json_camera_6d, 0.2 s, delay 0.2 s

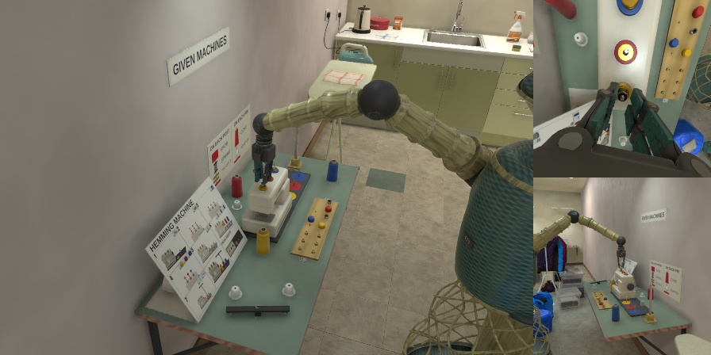R -14 -2 1714, -2 85 53, 85 30 -44, 22. Base. Camera 1933, 2 -84 -54
{"arm": {"position": [-0.014, -0.002, 1.714], "rotation": [0.526, -0.441, 0.727, 0.850, 0.296, -0.435], "gripper": 0.022}, "base": [0.000, 0.000, 0.000]}

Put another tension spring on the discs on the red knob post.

{"arm": {"position": [-0.014, -0.020, 1.702], "rotation": [0.526, -0.442, 0.727, 0.850, 0.296, -0.435], "gripper": 0.022}, "base": [0.000, 0.000, 0.000]}
